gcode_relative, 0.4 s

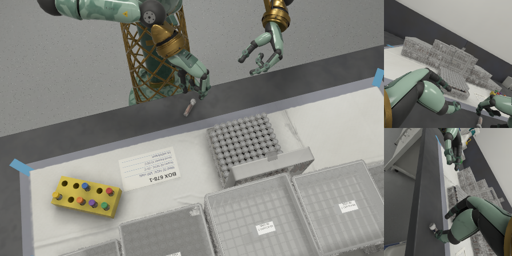R 484 26 41, 26 -14 -96, 68 73 8, 18, tips 13 18 104, 13 60 105, 5 37 62. L 476 161 87, 29 -91 -31, -95 -31 0, 17, tips 12 -19 105, 13 -59 106, 5 -36 63. Camera 891 -72 705, -43 10 -90, 26 97 -2

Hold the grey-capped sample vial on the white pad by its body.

T1 G91 G1 X2.4 Y-0.4 Z0.7 A0.0 B0.0 C0.0 S17.9
T2 G91 G1 X-0.8 Y0.4 Z0.2 A0.0 B0.0 C0.0 S16.5
